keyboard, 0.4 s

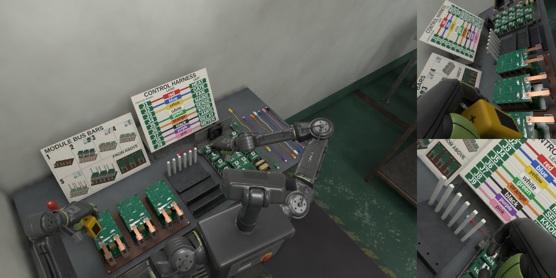R 103 1166 846, -8 100 6, -78 -10 62, 9, tips 17 30 106, 18 64 108, 6 43 74, -10 40 66, -22 39 59. L -365 1027 436, 2 100 0, -43 1 -90, 35, tips 16 -21 124, 22 -72 126, 4 -72 125, -12 -64 121, -27 -66 109. Base. Camera 1339, 4 78 63, 100 -5 0

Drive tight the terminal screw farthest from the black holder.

R> x1 L> a1 f3 w3 j1 x15
